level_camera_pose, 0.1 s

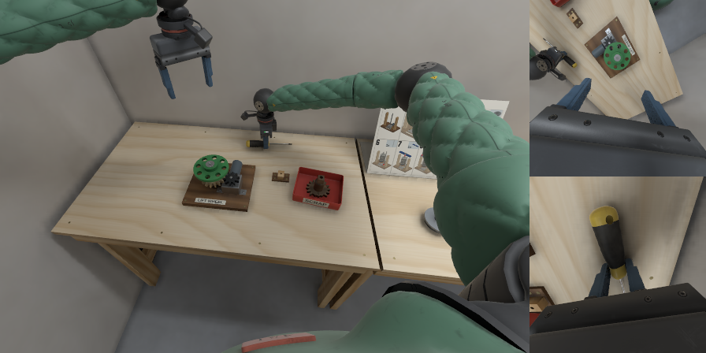R 5 703 792, 1 100 -1, -7 1 100, 28. L -184 307 555, -2 100 1, -81 -1 -59, 90. Base. Head -18 49. Camera 720, 0 76 65, 100 0 0
R501676448501600499493501600028 L454577389498600501419499441090 B500500500 E500500

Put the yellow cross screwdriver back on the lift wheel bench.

R501678448501600499493501600050 E501500
